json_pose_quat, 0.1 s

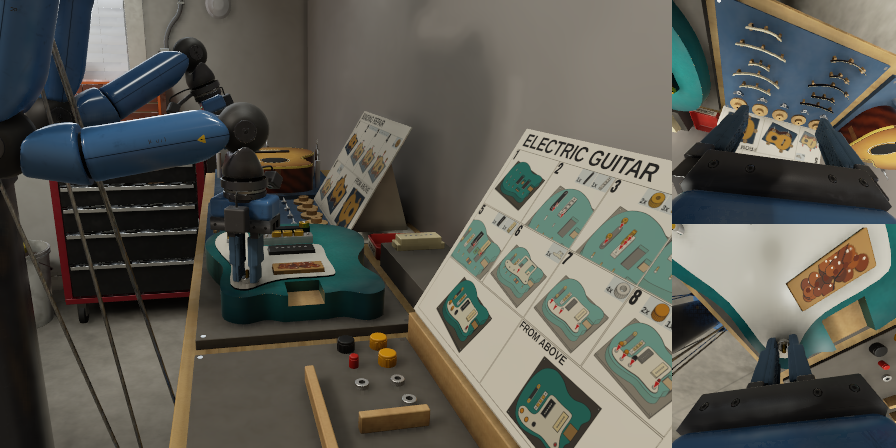R 290 -233 943, 0 0 -100, 86 -51 0, 17. L 352 286 1065, 37 0 -93, 0 100 0, 94. Base. Camera 151 -1036 1260, 32 90 -28, 94 -33 1
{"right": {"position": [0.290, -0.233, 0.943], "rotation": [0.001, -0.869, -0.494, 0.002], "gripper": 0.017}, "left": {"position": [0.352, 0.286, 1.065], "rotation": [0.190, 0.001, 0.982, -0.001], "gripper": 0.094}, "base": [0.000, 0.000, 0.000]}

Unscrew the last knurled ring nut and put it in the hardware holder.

{"right": {"position": [0.289, -0.233, 0.943], "gripper": 0.008}}
